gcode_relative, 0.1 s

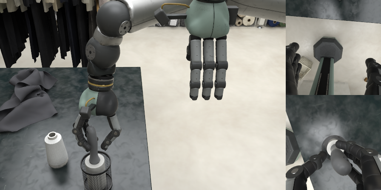R 707 -85 172, 12 26 -96, 98 -21 6, 34, tips 0 -22 145, 23 13 144, 0 29 147, -23 9 143. L 481 -65 390, 0 0 -100, 0 -100 0, 126, tips 0 76 145, 23 -74 147, 0 -74 147, -23 -74 147. Camera 626 408 667, -6 -81 -58, -100 5 2

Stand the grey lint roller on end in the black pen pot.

T1 G91 G1 X0.0 Y0.0 Z0.0 A0.0 B0.0 C0.0 S52.2
T1 M100 (thumb) 0.0 -4.0 0.1
T1 M100 (index) 0.0 4.6 0.3
T1 M100 (middle) 0.0 2.7 0.0
T1 M100 (ring) 0.0 6.3 0.7
